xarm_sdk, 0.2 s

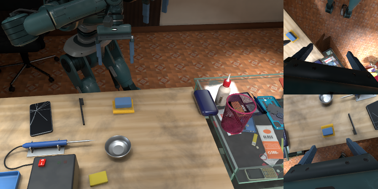R 419 -290 1103, 30 -29 -91, -69 -72 1, 98. L 413 -55 1189, 0 0 -100, 0 100 0, 110. Camera 916 -796 1597, -44 59 -68, 79 62 2
right.set_servo_cartesian([419.5, -290.5, 1103.2, 179.7, -24.8, -43.6])
right.set_gripper_position(759)
left.set_servo_cartesian([412.8, -55.4, 1188.8, 180.0, 0.0, -180.0])
left.set_gripper_position(850)

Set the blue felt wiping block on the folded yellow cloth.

finish()
